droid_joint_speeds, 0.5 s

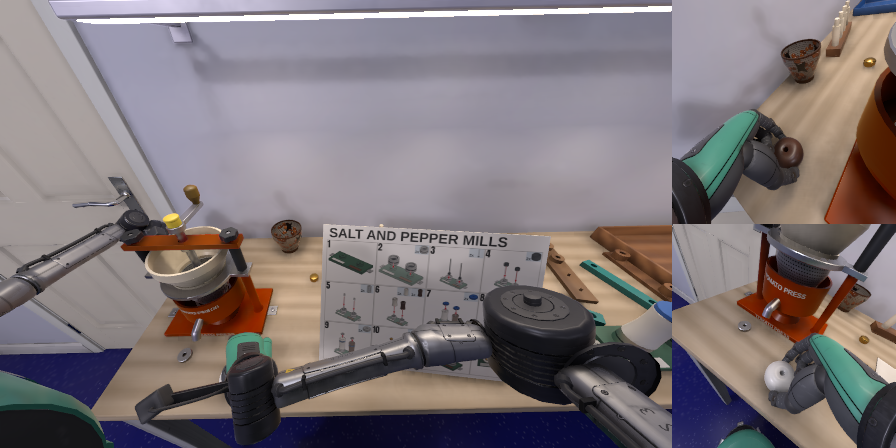R joints 72 -4 -105 106 25 -68 104, 240 255 17, -15 30 -94, 89 46 0, 29, tips 15 16 124, 15 76 125, 7 44 65, -9 40 58, -21 40 53. L joints 31 68 -30 66 112 -62 -41, 484 470 17, -13 -31 -94, -93 37 1, 28, tips 15 -16 124, 15 -74 125, 6 -43 67, -10 -40 60, -21 -40 54. Torso joints 288. Base. Camera 123 20 506, 77 19 -61, 22 -98 -2

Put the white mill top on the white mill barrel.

[0.07, 0.39, 0.26, 0.43, 0.18, -0.11, -0.25, 0.85, 0.000, 0.000, 0.000, 0.000, 0.000, 0.000, 0.000, 0.002, -0.004, -0.002, 0.002, -0.001, -0.001, 0.001, -0.002, 0.10, 0.20, 0.04, 0.29, -0.01, -0.09, 0.32, 0.86, 0.000, 0.000, 0.000, 0.000, 0.000, 0.000, 0.000, 0.000, -0.007, 0.000, -0.002, -0.005, -0.001, -0.003, -0.006, -0.001, 0.000, 0.000, 0.000]
